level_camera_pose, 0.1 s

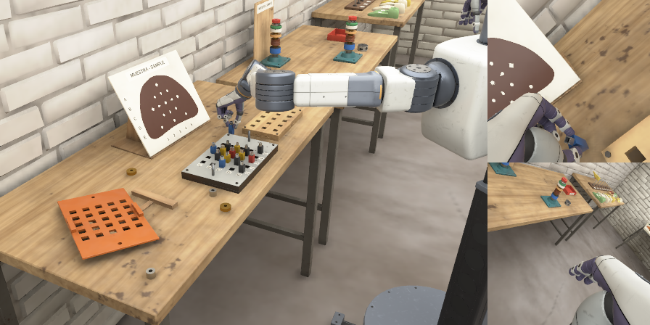R 772 398 1666, 0 100 0, 2 0 100, 96, tips 15 -12 123, 21 106 124, 4 106 125, -13 107 122, -28 104 102. L -38 684 1478, 0 100 0, 86 0 -51, 4, tips 15 -33 124, 16 -61 125, 6 -43 74, -10 -40 66, -21 -39 59. Base. Camera 726, 0 49 87, 100 0 0
R693600666500600500502500600096t500500500i500500500m500500500r500500500l500500500 L490671619500600500586500449004t500500500i500500500m500500500r500500500l500500500 B500500500

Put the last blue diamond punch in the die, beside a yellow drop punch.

L490671619500600500586500449000t500495500i500505500r500500499
